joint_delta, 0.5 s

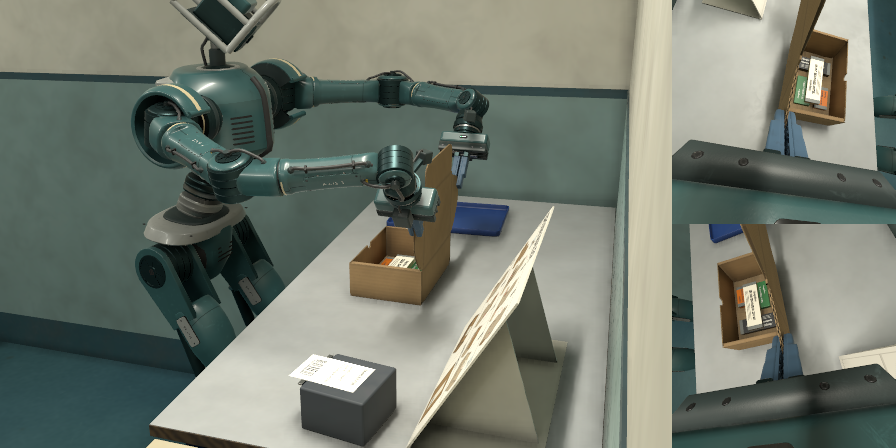R joints 81 32 -70 52 113 -88 -76, 598 -174 185, -6 63 -77, 100 8 -1, 3. L joints 86 43 -86 74 122 -69 -61, 567 158 187, 5 -65 -76, -100 -9 1, 3. Torso joints 380. Base. Camera 1123 -1504 699, -44 83 -33, 89 46 -3

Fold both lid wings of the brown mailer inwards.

R479560506617485574606503 L504544488590459574605501 B500500500
